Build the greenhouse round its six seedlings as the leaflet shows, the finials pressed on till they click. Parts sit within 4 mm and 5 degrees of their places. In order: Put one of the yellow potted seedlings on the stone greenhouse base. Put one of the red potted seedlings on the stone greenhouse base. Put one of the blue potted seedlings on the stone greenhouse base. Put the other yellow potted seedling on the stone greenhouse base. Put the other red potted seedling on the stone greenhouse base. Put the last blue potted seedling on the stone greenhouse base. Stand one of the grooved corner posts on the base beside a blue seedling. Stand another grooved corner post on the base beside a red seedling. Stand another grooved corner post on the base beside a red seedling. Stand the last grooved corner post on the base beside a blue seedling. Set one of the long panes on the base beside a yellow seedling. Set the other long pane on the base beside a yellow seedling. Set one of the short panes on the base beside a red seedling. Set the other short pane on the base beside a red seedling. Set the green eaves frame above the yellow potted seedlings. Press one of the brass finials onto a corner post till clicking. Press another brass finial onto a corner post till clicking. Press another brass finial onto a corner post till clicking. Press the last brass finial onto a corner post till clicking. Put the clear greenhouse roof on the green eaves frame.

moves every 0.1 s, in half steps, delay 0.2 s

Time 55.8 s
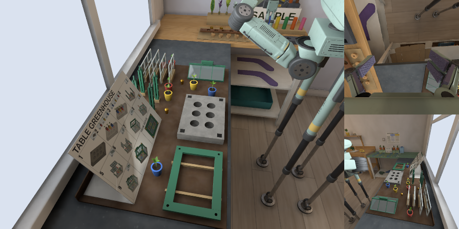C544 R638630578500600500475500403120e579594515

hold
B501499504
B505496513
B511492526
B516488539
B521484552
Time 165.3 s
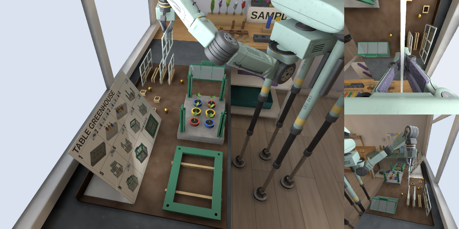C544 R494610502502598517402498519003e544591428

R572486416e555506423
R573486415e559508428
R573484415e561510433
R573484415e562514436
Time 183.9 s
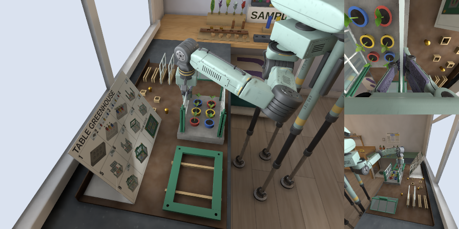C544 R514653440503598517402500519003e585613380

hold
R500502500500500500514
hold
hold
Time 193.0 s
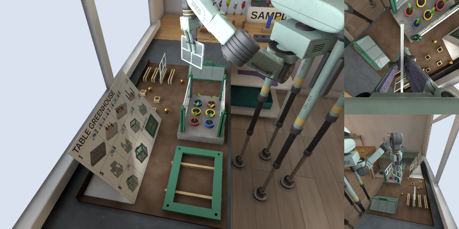C544 R522618486511599488427500432003e557583416

R539472448498460499500
R541474449498460499500
R539480453500462500500
R534490457501466498500
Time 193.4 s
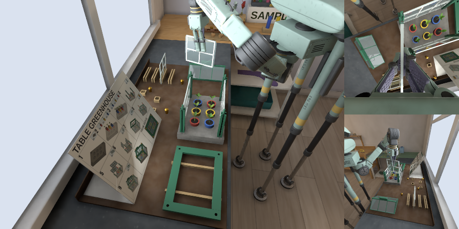C544 R532611474515599492453500412003e566582407

R529500463501470498500
R519508474499480497500
R510514485498490499500e509514484
R505510496500496500500e499514490
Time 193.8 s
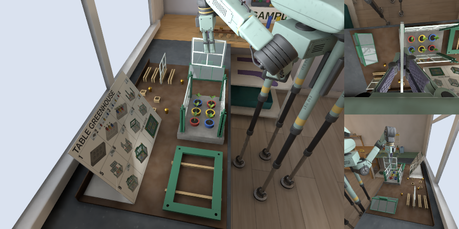C544 R539609465516599496476500403003e578581399

R501504498500498500500
R500500500
hold
hold
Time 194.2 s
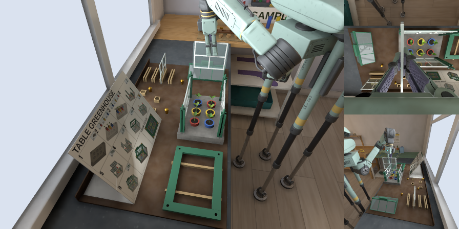C544 R540611463517598497481500402003e579583397

R500510500
R499520502
R497530501
R497534501
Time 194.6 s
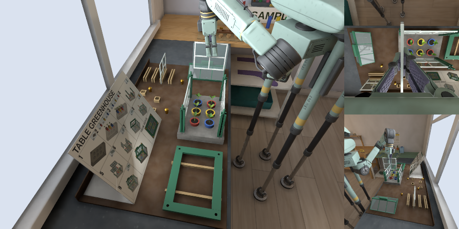C544 R540611463517598497481500402003e579584397

R499532502
R500526500
R500522500
R500518500
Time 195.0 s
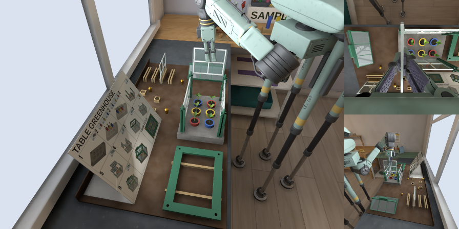C544 R540618464517598497481500402003e578586395

R500516500
R500514500
hold
hold
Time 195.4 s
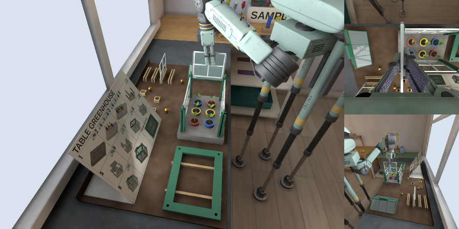C544 R540622464517598497481500402003e578588394

hold
R500508500
R500520500
R500540500
R500558500e499520488
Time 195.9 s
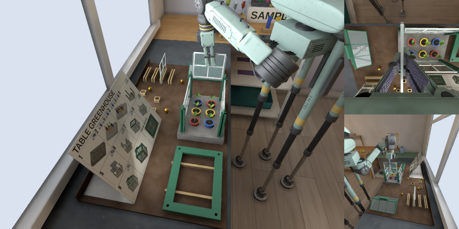C544 R540623464517598497481500402003e578589393

R500572500e499526486
R500574500e497530485
R500574500e496532486
R500572500e495530488
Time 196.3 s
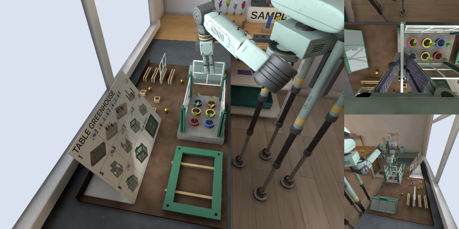C544 R540635464517598496481500402003e577593391

R500560500e496526491
R499542502e497518494
R500528500
R500518500
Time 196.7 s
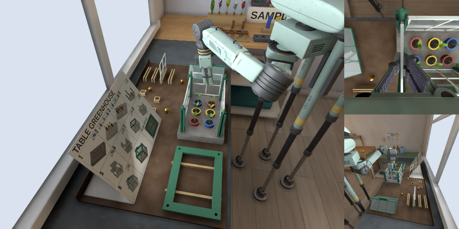C544 R540650464517598497481500402003e576599389

R500508500
hold
hold
R500502500500500500514
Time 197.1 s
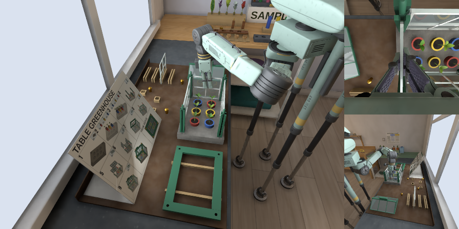C544 R540654464517598497481500402003e576601388

hold
hold
hold
hold
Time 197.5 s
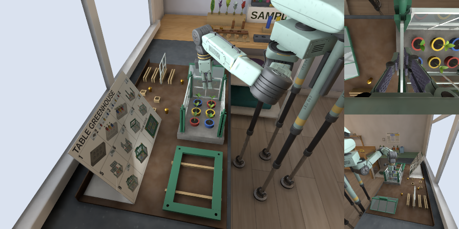C544 R540654464517598497481500402012e576602388

hold
R500494500
R500486500
R500468500
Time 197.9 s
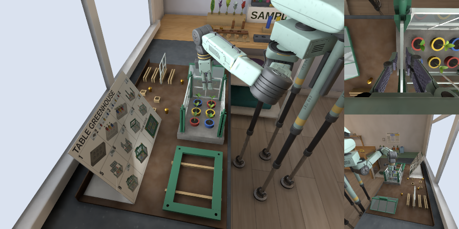C544 R540654464517598497481500402020e576602388

R500448500
R499426502500502500500
R498412504e504460518
R490414510500508500500e496458525
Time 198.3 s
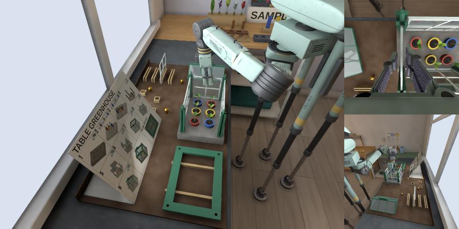C544 R540646464517599497481500402020e576599389

R481432522501516503500
R469456533502524505500
R459484542502530505500
R456500549503534506500
